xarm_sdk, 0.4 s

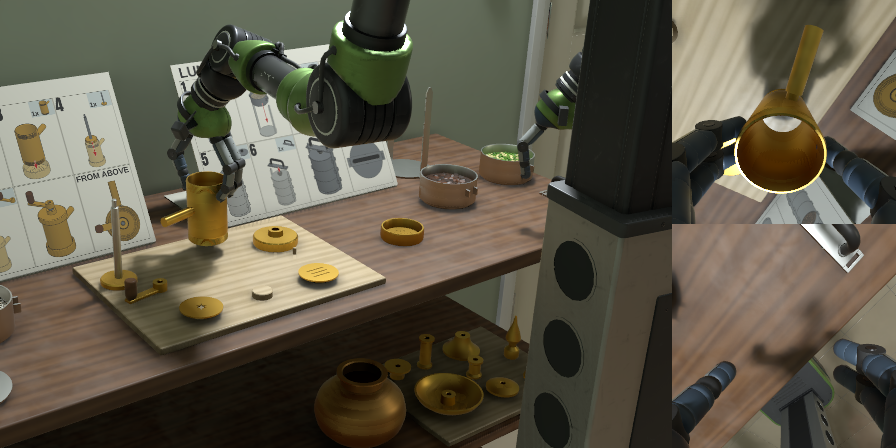R 474 -340 105, -1 0 -100, -56 -83 1, 79, tips 0 -49 146, 12 48 147, -12 48 146. L 580 281 129, 0 0 -100, 81 59 0, 56, tips 0 35 145, 12 -38 146, -12 -38 146. Base. Camera -805 758 700, 81 -42 -40, -45 -89 4
right.set_servo_cartesian([474.4, -339.8, 104.8, 179.7, 0.4, -34.1])
right.set_gripper_position(536)
right.move_thumb(0.0, -48.6, 145.8)
right.move_index(11.5, 48.1, 147.0)
right.move_middle(-11.5, 48.0, 146.4)
left.set_servo_cartesian([580.4, 281.1, 128.7, -180.0, 0.1, 125.8])
left.set_gripper_position(376)
left.move_thumb(0.0, 35.3, 144.9)
left.move_index(11.5, -37.6, 146.4)
left.move_middle(-11.5, -37.6, 146.4)
base.move(0.0, 0.0, 0.0)

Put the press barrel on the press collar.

right.set_servo_cartesian([473.9, -340.3, 104.8, 179.7, 0.4, -34.1])
right.move_thumb(0.0, -48.8, 145.8)
right.move_index(11.5, 48.4, 147.0)
right.move_middle(-11.5, 48.3, 147.1)
left.set_servo_cartesian([567.1, 190.7, 159.6, -179.9, 0.0, 125.8])
left.set_gripper_position(276)
left.move_thumb(0.0, 9.7, 137.1)
left.move_index(11.5, -14.6, 141.4)
left.move_middle(-11.5, -14.6, 141.5)
base.move(0.0, -0.1, 0.0)
